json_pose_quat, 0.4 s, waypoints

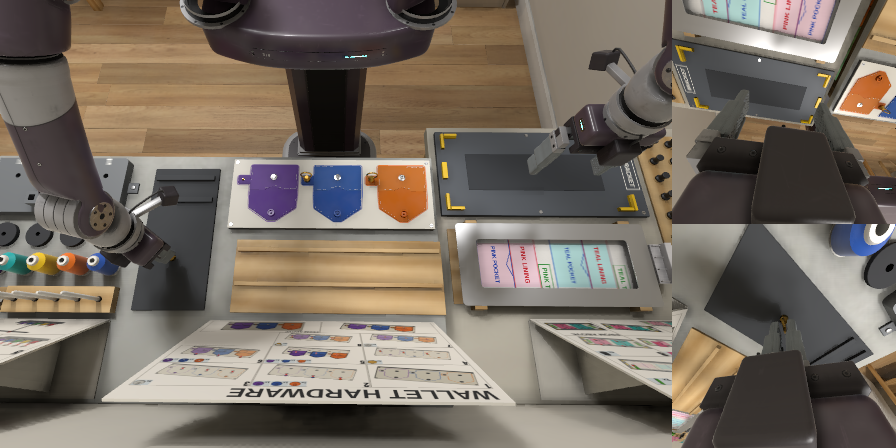R 499 -288 49, 0 1 -100, -59 -81 0, 11. L 378 411 177, 0 0 -100, 0 -100 0, 94. Base. Camera 654 41 682, -32 -1 -95, -1 100 0
{"right": {"position": [0.499, -0.288, 0.049], "rotation": [0.003, -0.951, 0.310, 0.003], "gripper": 0.011}, "left": {"position": [0.378, 0.411, 0.177], "rotation": [0.001, 1.000, 0.000, -0.001], "gripper": 0.094}, "base": [0.000, 0.000, 0.000]}

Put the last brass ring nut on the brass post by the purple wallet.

{"right": {"position": [0.500, -0.288, 0.040], "rotation": [0.002, -0.951, 0.310, 0.002]}}
